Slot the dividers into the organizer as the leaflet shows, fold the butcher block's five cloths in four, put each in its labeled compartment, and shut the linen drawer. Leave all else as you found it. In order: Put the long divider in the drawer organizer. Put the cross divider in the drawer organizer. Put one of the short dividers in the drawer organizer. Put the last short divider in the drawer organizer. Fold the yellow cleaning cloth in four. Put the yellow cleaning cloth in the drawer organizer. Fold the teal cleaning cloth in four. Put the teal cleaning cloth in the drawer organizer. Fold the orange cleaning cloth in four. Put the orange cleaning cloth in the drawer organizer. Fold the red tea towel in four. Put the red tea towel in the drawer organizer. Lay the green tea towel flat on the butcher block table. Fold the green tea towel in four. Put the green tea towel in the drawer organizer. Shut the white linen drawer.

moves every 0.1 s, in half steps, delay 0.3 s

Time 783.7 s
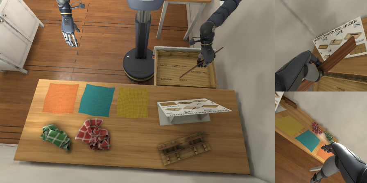C573 R402675399500600500496500400096t515488623i521606624m504606625r487607622l472604602e408570478 L605682354500600499450501587000t514463624i520448625m506449625r488450621l471452609e646630439

L537560542498472499500
L539562543498474499500
L537562542499474497500
L537560542499472497500
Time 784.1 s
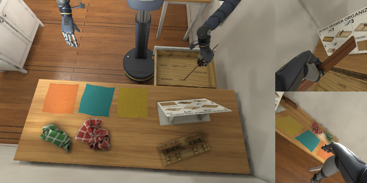C573 R402675399500600500496500400096t515488623i521606624m504606625r487607622l472604602e407570478 L612693361502600498437502577000t514463624i520448625m506449625r488450621l472452609e648633443

L535560541499472497500e505508511
L538560540499474497500e503508509
L538560540498474496500e503512509
L537562542499474497500e501514506
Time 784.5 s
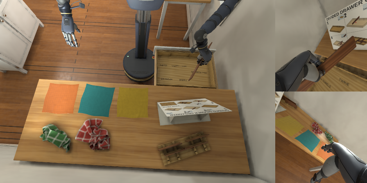C573 R402675399500600500496500400096t515488623i521606624m504606625r487607622l472604602e407571478 L620706370503600498423504563000t514463624i520448625m506449625r488450621l472452609e650637447

L535562541499474497500
L531564536499476497500
L528566533499480497500
L526568529499482497500
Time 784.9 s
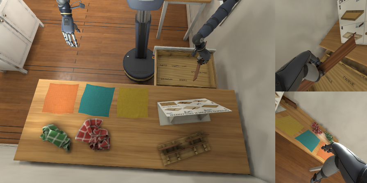C573 R402675399500600500496500400096t515488623i521606624m504606625r487607622l472604602e407570478 L628719379506600498412506547000t514463624i520448625m506449625r488450621l472452609e650639449

L523568527500486500500
L519572525500490500500t503466483r500501500
L516574523499492497500
L514576519501494498500e483528474
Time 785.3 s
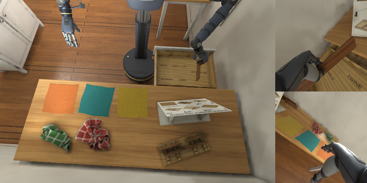C573 R402675399500600500496500400096t515488623i521606624m504606625r487607622l472604602e407570478 L635734386508600498406508532000t514463624i520448625m506449625r488450621l472452609e649644448

L510576514r500503499e482528473
L505566511
L503556509
L503540507
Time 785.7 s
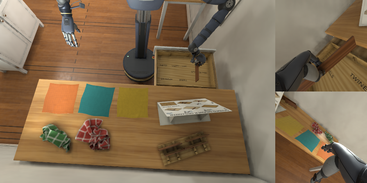C573 R402675399500600500496500400096t515488623i521606624m504606625r487607622l472604602e407571478 L639750391509600499404509526000t514463624i520448625m506449625r488450622l472452609e647650444

L504530505
L502522504
L501516503
L501510503
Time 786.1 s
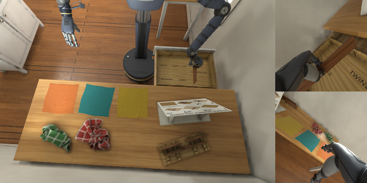C573 R402675399500600500496500400096t515488623i521606624m504606625r487607622l472604602e408571478 L640762393509600499404509526000t514463624i520448625m506449625r487451622l472452609e643656441

Lt504466483
hold
L500498500
hold
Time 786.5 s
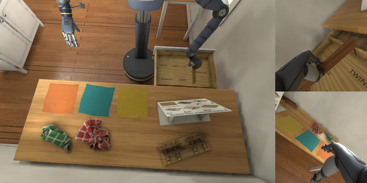C573 R402675399500600500496500400096t515488623i521606624m504606625r487607622l472604602e408571478 L640766393509600499404509526000t514463624i520448625m506449625r487451622l472452609e642658440

L500502500499498502500
L499508497499496502500
L499514497502494501500
L499516497502494501500
L501516498502494501500
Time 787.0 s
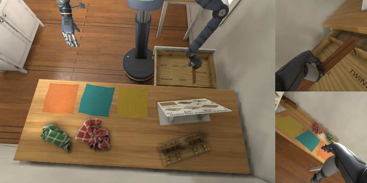C573 R402675399500600500496500400096t515488623i521606624m504606625r487607622l472604602e408571478 L640767393508600498403508525000t514463624i520448625m506449625r487451622l473452609e642658440

L501514498502494501500
L499512497502496501500
L498510499502496501500
hold
